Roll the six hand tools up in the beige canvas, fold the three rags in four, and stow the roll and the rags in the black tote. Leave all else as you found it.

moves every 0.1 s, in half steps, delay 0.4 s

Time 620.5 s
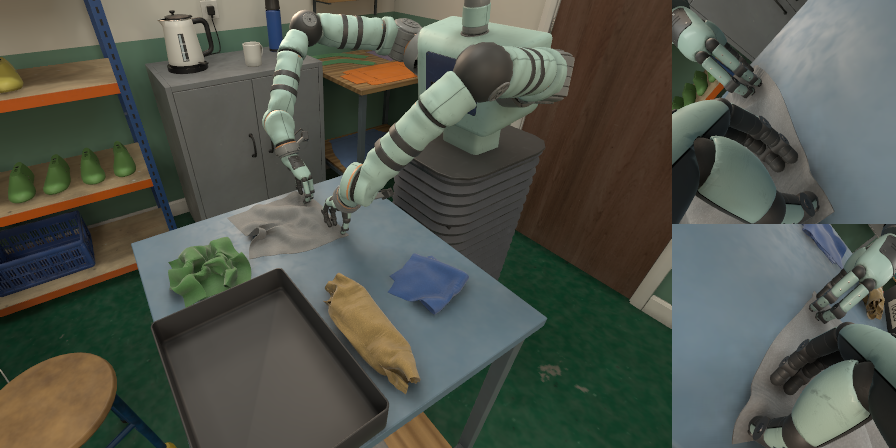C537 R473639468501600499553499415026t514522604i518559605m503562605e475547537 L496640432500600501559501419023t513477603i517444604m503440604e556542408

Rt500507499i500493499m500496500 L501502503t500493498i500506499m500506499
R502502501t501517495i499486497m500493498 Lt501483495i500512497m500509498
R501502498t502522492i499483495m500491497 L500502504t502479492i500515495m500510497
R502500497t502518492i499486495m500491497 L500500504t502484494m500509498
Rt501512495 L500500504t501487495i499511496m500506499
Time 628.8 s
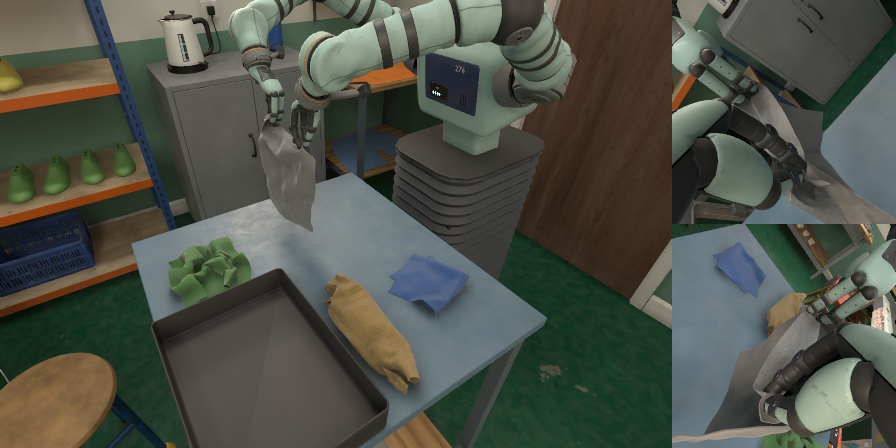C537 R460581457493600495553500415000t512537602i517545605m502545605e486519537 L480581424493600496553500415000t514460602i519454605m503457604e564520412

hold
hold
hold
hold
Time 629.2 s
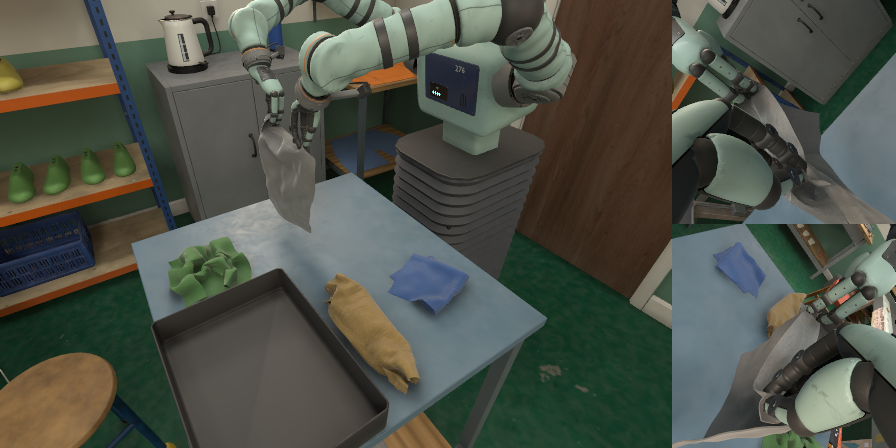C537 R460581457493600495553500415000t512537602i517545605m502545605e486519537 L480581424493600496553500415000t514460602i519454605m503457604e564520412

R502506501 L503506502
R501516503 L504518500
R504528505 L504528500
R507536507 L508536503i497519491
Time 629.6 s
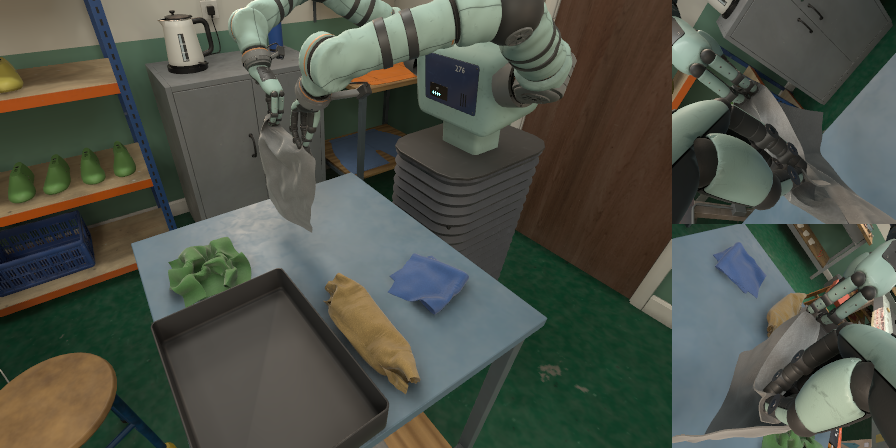C537 R460581457493600495553500415000t512537602i517545605m502545605e486519537 L480581424493600496553500415000t514460602i519454605m503457604e564520412

R516538512501500498500 L518538509501500498500
R529536518 L530534516
R536532522502500497500 L537532521501500498500
R538530526 L539532524502500497500
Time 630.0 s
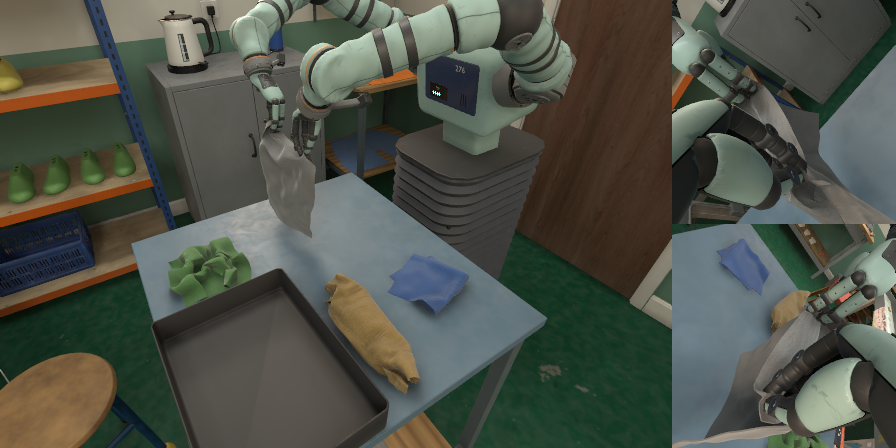C537 R460586457493600495553500415000t512537602i517545605m502545605e485521538 L480586424493600496553500415000t514460602i519454605m503457604e564522411

R537532523501500498500 L539532524
R536532522502500497500 L537532523501500498500
R536534522 L537532521502500497500
R535534524 L537534521
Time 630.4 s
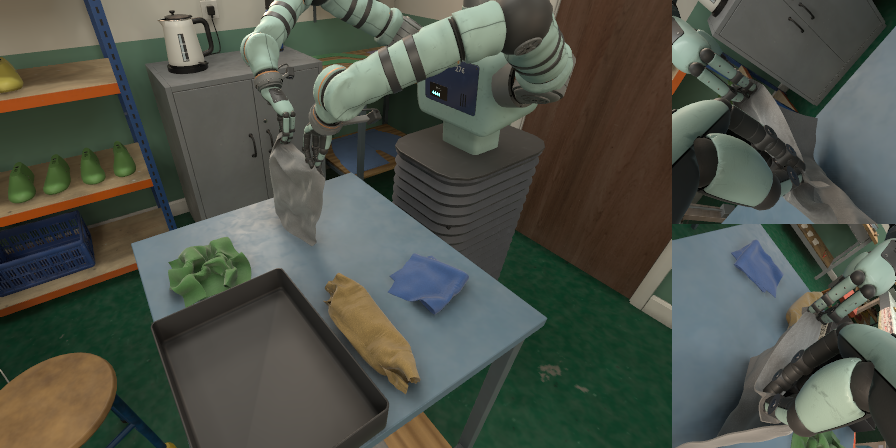C537 R466594461494600496553500415000t512537602i517545605m502545605e484522541 L486594428494600497553500415000t513460602i518454606m503457604e566523408

R536534525501500498500 L536534522
R537534523502500497500 L537532523501500498500
R536532522 L537532523
R536532522501500498500 L536534522501500498500
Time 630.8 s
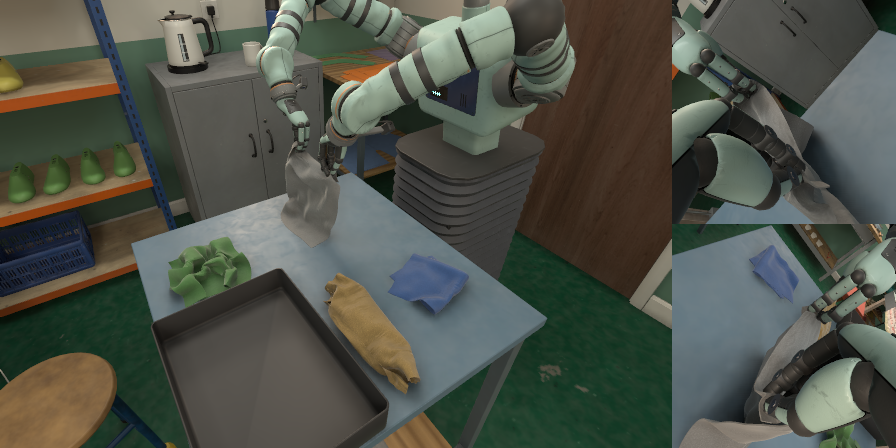C537 R474602466496600497553500415000t512537602i517545605m502545605e483522544 L494602433496600498553500415000t513460602i518454606m503457604e570523406

R536534522 L536534522
R536534522501500498500 L536534522502500497500
R537534523 L537532521
R537534523501500498500 L537532521
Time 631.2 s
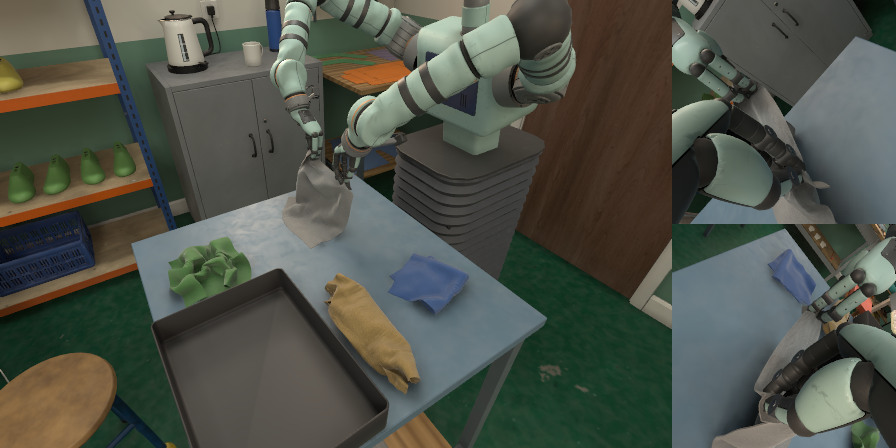C537 R482611471498600498553500415000t512537602i517545605m502545605e481523547 L503612438497600499553500415000t513460602i518454606m503457604e572524404

R536532522 L536534522501500498500
R536532522501498498500 L537534523
R536534522 L537532523
R537534523501500498500 L536532522501500498500
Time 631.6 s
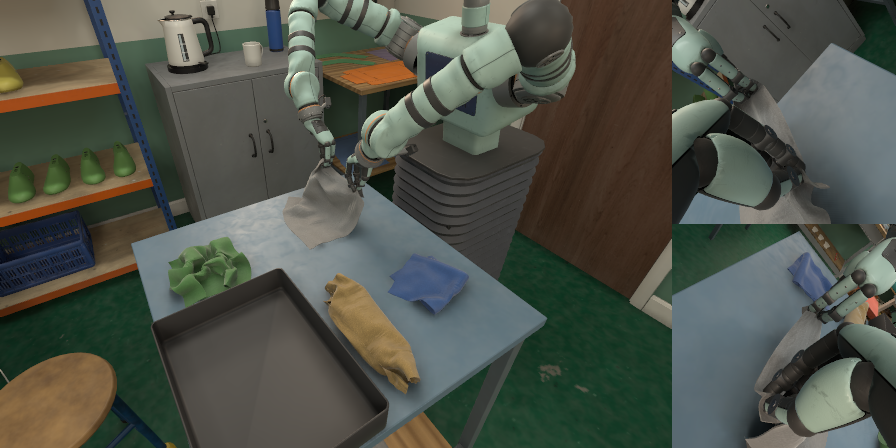C537 R489619475498600499553500415000t512537602i517545605m502545605e480525548 L510619442498600499553500415000t513460602i518454606m503457604e572526403

R537530523 L537532523
R537528523 L537530523
R534526521 L534526521
R528522515 L525522520
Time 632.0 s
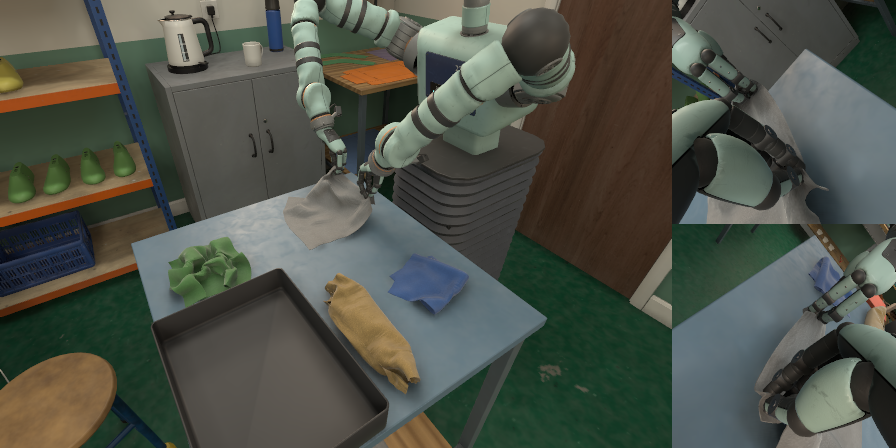C537 R497627480499600499553500415000t512537602i517545605m502545605e479528548 L518627447499600500553500415000t513460602i518454606m503457604e571529401

R523520505 L514518518
R518518497 L507516516
R513514494 L500514514
R510510495 L499512513
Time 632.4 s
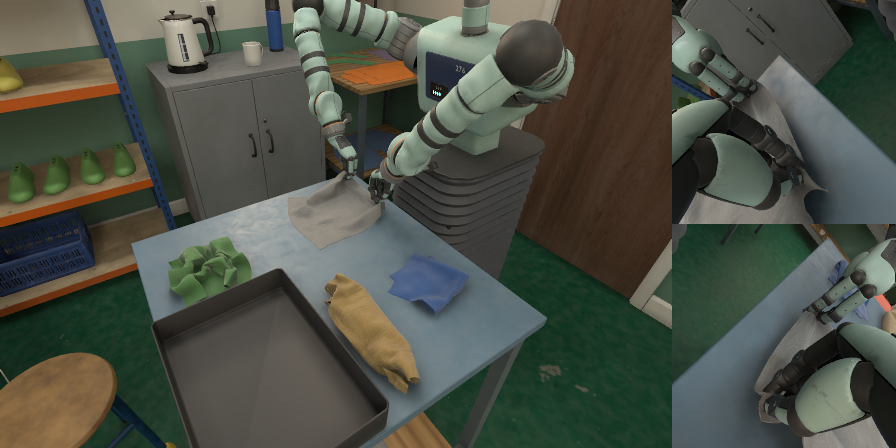C537 R505634485500600499553500415000t512537602i517545605m502545605e477533547 L525634453500600500553500415000t513460602i518454606m503457604e569533401

R508504498
R504500500 L502500504
hold
hold
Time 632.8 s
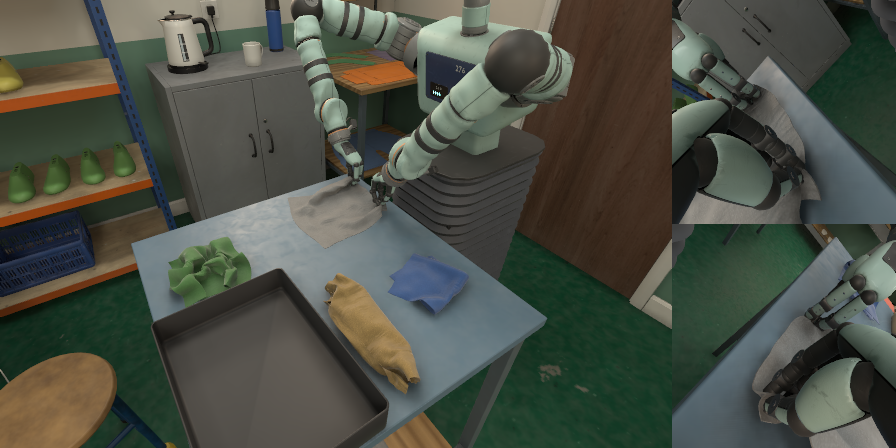C537 R508638484500600500553500415000t512537602i517545605m502545605e477536544 L526638455500600500553500415000t513460602i518454606m503457604e566536402

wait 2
R502502501 L502502501
R502506501 L502506501
L502506501
Lm501507497
